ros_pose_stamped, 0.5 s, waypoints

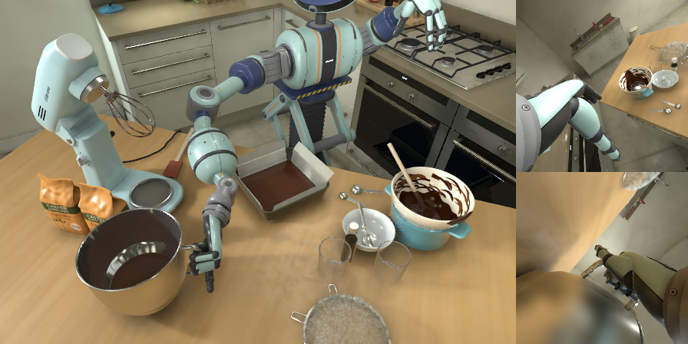R 659 -772 123, 17 -99 -5, 98 17 -11, 0, tips 66 98 76, 23 47 57, 5 45 53, -12 42 48. L 470 -7 395, 0 0 -100, -100 -9 0, 96, tips 15 12 123, 21 -106 124, 4 -106 125, -13 -107 122. Camera 1122 -806 780, -67 33 -66, 47 88 -3
right_pose: {position: {x: 0.6589, y: -0.7722, z: 0.1233}, orientation: {x: 0.436, y: 0.578, z: -0.475, w: 0.501}}
right_gripper: {position: 0.0000}
right_thumb: {thumb_x: 0.0660, thumb_y: 0.0976, thumb_z: 0.0758}
right_index: {index_x: 0.0227, index_y: 0.0467, index_z: 0.0566}
right_middle: {middle_x: 0.0054, middle_y: 0.0449, middle_z: 0.0531}
right_ring: {ring_x: -0.0124, ring_y: 0.0417, ring_z: 0.0476}
left_pose: {position: {x: 0.4703, y: -0.0074, z: 0.3948}, orientation: {x: -0.737, y: 0.676, z: 0.002, w: 0.001}}
left_gripper: {position: 0.0960}
left_thumb: {thumb_x: 0.0150, thumb_y: 0.0120, thumb_z: 0.1231}
left_index: {index_x: 0.0211, index_y: -0.1057, index_z: 0.1242}
left_middle: {middle_x: 0.0040, middle_y: -0.1062, middle_z: 0.1253}
left_ring: {ring_x: -0.0125, ring_y: -0.1069, ring_z: 0.1215}

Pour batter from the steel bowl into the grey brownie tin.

right_pose: {position: {x: 0.6584, y: -0.7650, z: 0.1090}, orientation: {x: 0.426, y: 0.560, z: -0.500, w: 0.505}}
right_gripper: {position: 0.0001}
right_thumb: {thumb_x: 0.0640, thumb_y: 0.0952, thumb_z: 0.0795}
right_index: {index_x: 0.0231, index_y: 0.0489, index_z: 0.0558}
right_middle: {middle_x: 0.0053, middle_y: 0.0482, middle_z: 0.0527}
right_ring: {ring_x: -0.0122, ring_y: 0.0447, ring_z: 0.0462}
left_pose: {position: {x: 0.4687, y: -0.0058, z: 0.3953}, orientation: {x: -0.737, y: 0.676, z: 0.001, w: 0.001}}
